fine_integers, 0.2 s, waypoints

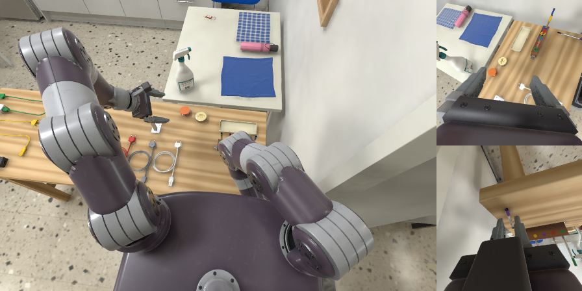R 279 -130 36, 60 -4 -80, 8 100 1, 24. L 493 278 288, 42 -54 -73, -91 -30 -30, 94. Camera 5 9 983, 45 5 -89, 11 -99 0
27885,-13039,3578,1051,24927,-270,2361,49299,27751,28769,21579,-17480,10645,9400

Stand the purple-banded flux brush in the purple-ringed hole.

27785,-13078,2225,1047,24964,-269,2361,49295,27751,28767,21580,-17491,10654,9400
